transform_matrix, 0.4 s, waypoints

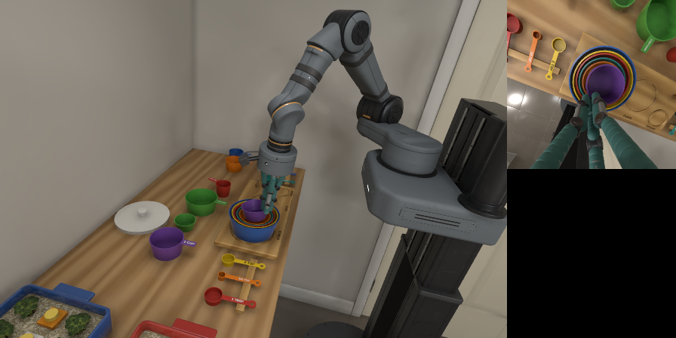R 412 91 123, 6 -5 -100, 92 -37 7, 6. Base. Camera 315 812 608, 18 -88 -45, -97 -24 9
matrix: 0.376 0.925 0.060 0.412 0.926 -0.373 -0.046 0.091 -0.020 0.073 -0.997 0.123; gripper: 0.006
base: 0.000 0.000 0.000

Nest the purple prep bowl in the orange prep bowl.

matrix: 0.375 0.925 0.063 0.412 0.927 -0.373 -0.044 0.091 -0.017 0.075 -0.997 0.097; gripper: 0.000
base: -0.001 0.000 0.000
